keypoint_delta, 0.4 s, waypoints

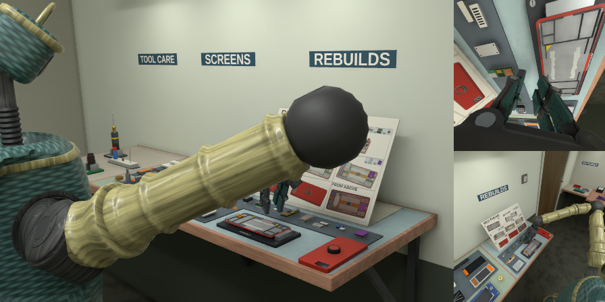R 102 432 1234, -11 91 40, -96 -1 -26, 25. Camera 494, -1 23 97, 100 4 0

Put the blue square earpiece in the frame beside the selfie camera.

R565499478550500481549501523
